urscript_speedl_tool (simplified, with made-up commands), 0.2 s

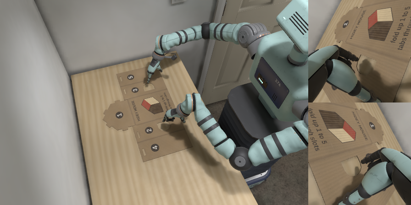R -3 1024 875, 10 99 9, -73 14 -67, 61, tips 13 -11 103, 13 89 104, 5 36 63. L 88 1025 591, 14 99 -2, 98 -14 -12, 61, tips 13 11 103, 13 -89 104, 5 -36 63. Base. Camera 1080, 0 83 56, 100 1 0

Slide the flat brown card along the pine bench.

right: speedl(in_tool([0.009, 0.000, 0.055, 0.00, 0.00, 0.00]), a=5)
right: rq_move(63)
right: set_thumb([0.000, 0.000, 0.000])
right: set_index([0.000, 0.000, 0.000])
right: set_middle([0.000, 0.000, 0.000])
left: speedl(in_tool([0.000, 0.002, 0.053, 0.00, 0.00, 0.00]), a=5)
left: rq_move(64)
left: set_thumb([0.000, 0.000, 0.000])
left: set_index([0.000, 0.000, 0.000])
left: set_middle([0.000, 0.000, 0.000])
set_base([0.000, 0.000, 0.00])
